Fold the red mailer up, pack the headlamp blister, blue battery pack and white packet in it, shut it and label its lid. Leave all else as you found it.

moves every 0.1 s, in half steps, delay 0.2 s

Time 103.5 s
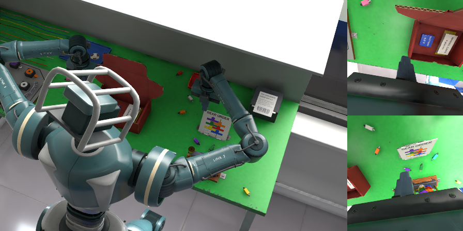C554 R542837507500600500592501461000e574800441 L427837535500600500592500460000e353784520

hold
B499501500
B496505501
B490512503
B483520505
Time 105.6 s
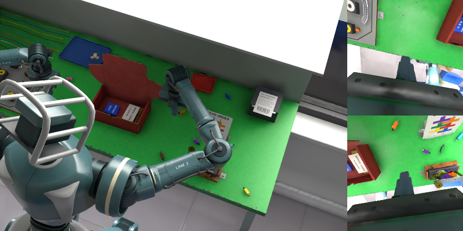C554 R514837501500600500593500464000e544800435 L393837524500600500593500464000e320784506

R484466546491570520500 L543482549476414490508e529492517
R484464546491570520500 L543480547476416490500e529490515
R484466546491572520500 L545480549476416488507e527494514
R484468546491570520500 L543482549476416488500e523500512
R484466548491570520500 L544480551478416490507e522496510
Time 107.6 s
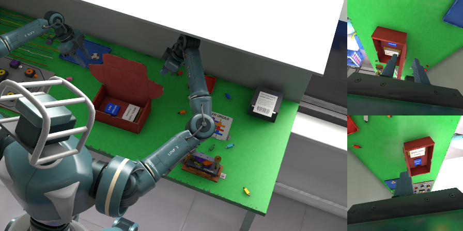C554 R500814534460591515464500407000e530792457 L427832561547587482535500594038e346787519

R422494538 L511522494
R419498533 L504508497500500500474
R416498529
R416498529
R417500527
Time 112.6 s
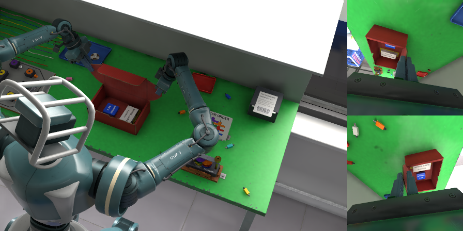C554 R498838529471595514460501409010e535802451 L431840559546587481535502594002e349789521

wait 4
R502500502
hold
hold
hold
R499500496502512500500 L498500498502494500500
R496500491502526500500 L497500494504486497500
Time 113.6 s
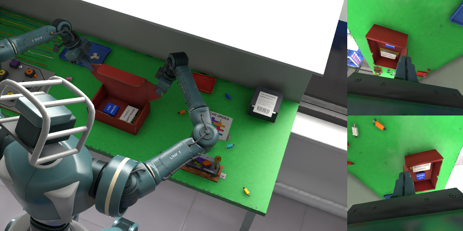C554 R498838529470595513460500408002e535802451 L431840560546587482535501594002e349789520

R489500484502544500500 L495500485504466499500
R484500478502558500500 L496500476502444500500
R477500476500570500500 L499500470500430500500e451462474
R474500478500576502500 L502500467498426500500e471446475
R471500483500574502500e503482495 L506500466498426500500e496430476
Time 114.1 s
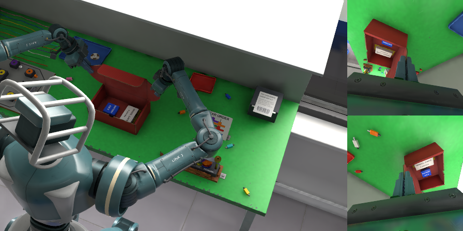C554 R497838526475594521440501420002e539802446 L431840558550587492518499598002e340787518

R471500487500570500500 L509500470498430500500e517426481
R470500491500568500500 L514502473498432500500e538428485
R469500495500570502500 L518502474498430500500e550446493
R467500498500570502500 L520502476498430500500e554474505
R468500502500568500500 L521502480498432500500e561488511
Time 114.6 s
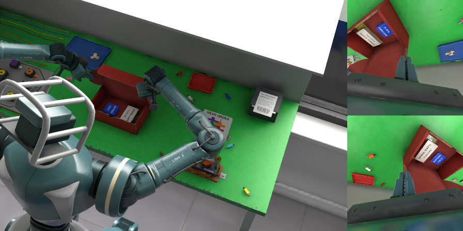C554 R490838521494594533402501479002e539799445 L432840549544586527450499586002e340770512

R470500505500562500500 L522502484498438500500
R477500506500548502500 L518502489498450500500
R484502503504532499500 L513504492502466500500
R489508494513518494500 L504510489513482494500
R489514486525506490500 L495516485523494490500
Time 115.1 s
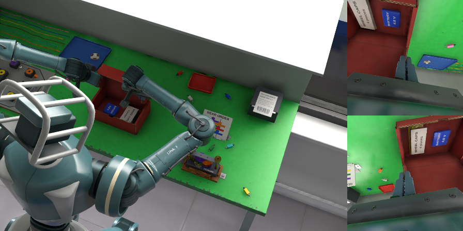C554 R482838522512594532406500535002e532796455 L437840544524585546411500545002e355764513

R490522479532500486500 L493522481530498486500e500520510
R490526479538500483500 L491526481536498485500e500544522
R490532477541500480500 L491530481540500483500
R492532479540500483500 L493530483540500483500
R493530483534500484500 L495528485534500484500
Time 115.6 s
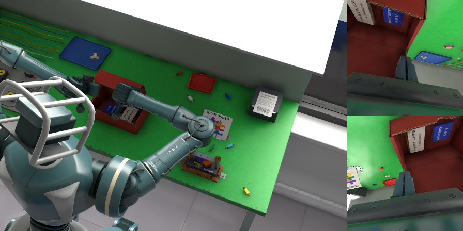C554 R480841519522584549410499543002e532798454 L436843541526572564407500538002e357768515

R494524489527500489510 L498522490526500487500
R495514493 L499512496513500494500e523520506
R491502483502500500511 Le510500500
R480490457494500503500
R484484442486496502500e504472499
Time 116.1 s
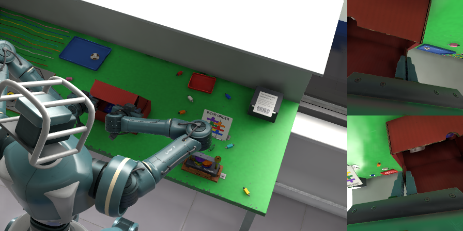C554 R478849514533561572409498542011e532805456 L435850537535545582408502538002e363780520

R516480454472490501500
R546472475457478498517
R552454493442458492500
R540438505433438490523
R521430515431426490500
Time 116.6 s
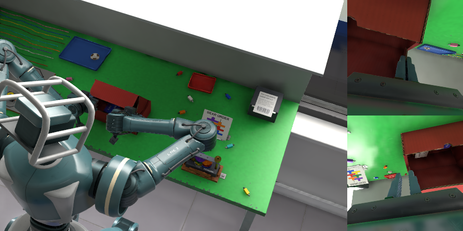C554 R479844504527574562406506535022e536798449 L435850537535545582408502539002e363779520

R502436522436420493519
R474448535443414498500
R448460550449410501515
R429470559456406504500
R420488565462408505507
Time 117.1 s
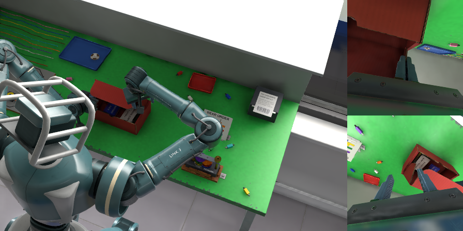C554 R483828509506597522408514464058e535785448 L435850537535545582408501539002e363779520

R422520563475422507500
R432542551485442507500
R464534529495470505500
R490514510500490502500
hold
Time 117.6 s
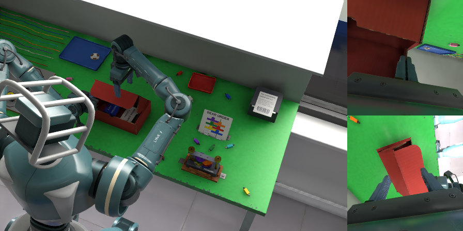C554 R463828524497600492456491411074e512787471 L435850537535545582408501539002e364779520

hold
R505518503500500500497
R507536505500500500495 L500502500500500500510
R505536503 L502502502
R502524500 L504504497500500500507
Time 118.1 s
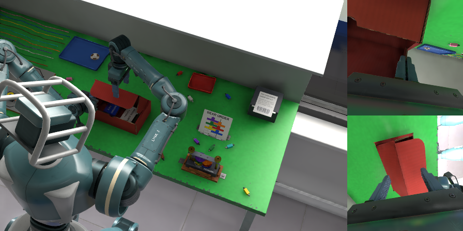C554 R462831525496600492460491409072e511788472 L435850537535545582408501539002e363779520

R499516496 L495510474496500501500
R499514494 L482518455491502504494
R497512492 L469514465475508510500
R497514492 L465508486460512515490e400480485
R497514492 L476506502450512515500e393492481
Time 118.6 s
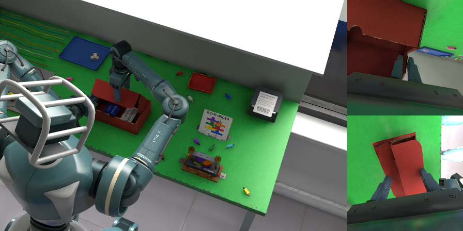C554 R463837525496600492460491409069e512792472 L434852533535547581408501539013e364781520

R497516492 L491510506451510513500e428494482
L503514506461508509500e468494490
R499506496 L504518501475504507500
L500518500487502504500
L498514500
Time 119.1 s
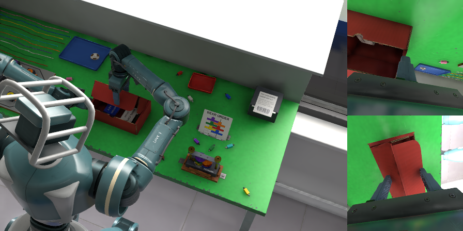C554 R462840523496600492460491409069e513793471 L429855531534578553411507546000e345778517

L498512500
hold
hold
R499508496498500500497
R499516492500500500490
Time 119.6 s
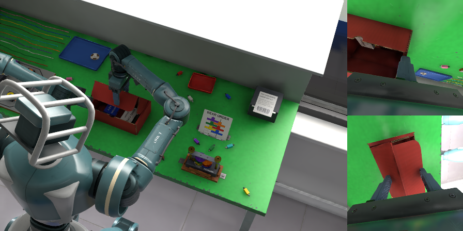C554 R462840523496600492460491409069e513793471 L429857531533581548412509546000e345778517

R498522490513500494500
R497522494528500487491
R500518500536500483500
R500514502534500486490
R500516502536500483500
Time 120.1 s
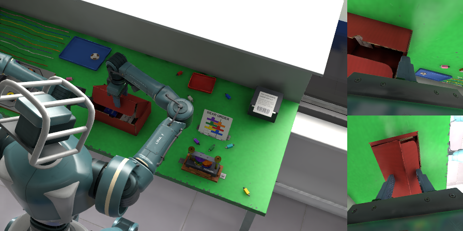C554 R462843522503600506459507409052e516793469 L429857531533581548412509546000e345778517

R498522500538498483496
R498524498536498483500
R497528494532498486500
R497530492525500490500
R497528492519500493505
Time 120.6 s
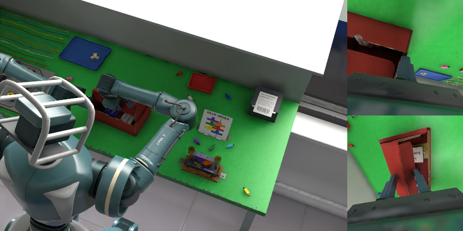C554 R462847521517591538463542417041e519792467 L429857531533581548412509546000e345778517

R497520496509500494500
R500514498500500498518
R497510494487500504500
R494506489477500510518
R493506483481500509500e502496498
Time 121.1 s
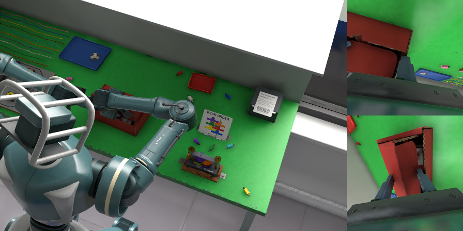C554 R461852520521585548465552422060e518793467 L429857531533581548412509546000e345778517

R493508483491500504508
R493514483491500504500
R491520485487498506500
R494524489483498507500
R495524493483500507500
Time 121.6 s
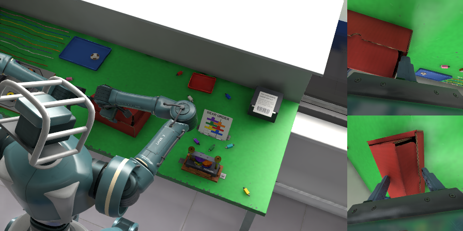C554 R459853516516591537462541417078e519793467 L429857531533581548412509546000e345778517

R495526495487500506500
R497528496489500504500
R500526498
R500520500494500501500
R500514502
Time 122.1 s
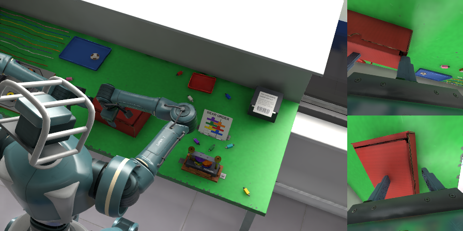C554 R458859514511596525461528412078e519797467 L429857531533581548412509546000e345778517

R500508502
hold
hold
R502450502 L498466500498502502500
R513400502501508504492 L498426502501508506500e481448475
R546392498510532510500 L498420502505530515500e482438469
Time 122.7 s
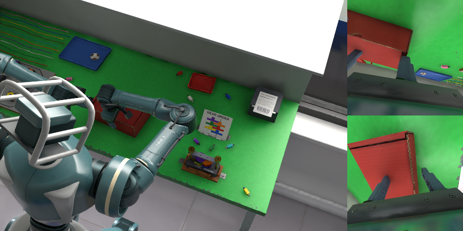C554 R458861514511596524461526412078e519798467 L429857531533581548412509546000e345778517

R584426491516560520482 L498450502505554530500
R612460490521578525500 L499478506504566536500
R622480490523584526488 L499490504507570537500
R626488488523588528500 L497496505507572537500
R628488487523590528489 L495496505507574537500
